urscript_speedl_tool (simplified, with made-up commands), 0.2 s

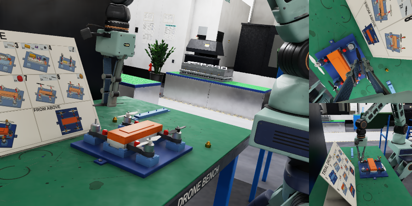R -103 169 771, 0 100 1, -71 -1 70, 13. Base. Camera 287, 3 21 98, 99 -13 0

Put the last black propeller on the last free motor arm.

speedl(in_tool([0.172, -0.075, -0.006, -0.02, 0.02, -0.76]), a=5)
rq_move(240)
set_base([0.000, 0.000, 0.00])
